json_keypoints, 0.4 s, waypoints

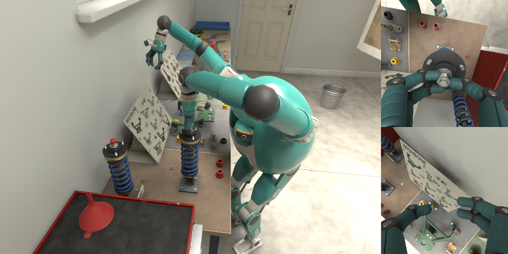R 381 -515 408, 36 7 -93, 17 -98 0, 42, tips 0 -30 129, 12 29 130, -12 29 130. L 404 -14 322, 0 0 -100, 47 88 0, 6, tips 0 14 128, 12 -14 130, -12 -5 126. Base. Camera 741 686 895, -36 -73 -58, -90 44 0
{"right": {"points": [338.0, -523.1, 520.0, 376.0, -484.7, 408.5, 386.9, -545.9, 408.4], "thumb": [0.0, -30.4, 129.4], "index": [11.5, 28.9, 130.3], "middle": [-11.5, 28.7, 130.2]}, "left": {"points": [404.8, -13.5, 442.2, 410.5, -2.1, 322.2, 398.2, -25.2, 322.2], "thumb": [0.0, 13.7, 127.9], "index": [11.5, -13.9, 130.2], "middle": [-11.5, -5.2, 126.4]}, "base": [0.0, 0.0, 0.000]}

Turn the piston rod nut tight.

{"right": {"points": [337.8, -523.0, 520.0, 375.8, -484.4, 408.5, 386.7, -546.0, 408.4], "thumb": [0.0, -31.0, 129.4], "index": [11.5, 29.8, 129.5], "middle": [-11.5, 29.6, 129.7]}, "left": {"points": [403.6, -13.8, 442.5, 413.2, -11.6, 322.5, 393.6, -15.4, 322.5], "thumb": [0.0, -0.9, 119.6], "index": [11.5, 2.6, 121.7], "middle": [-11.5, -0.3, 125.0]}, "base": [0.1, -0.2, 0.000]}
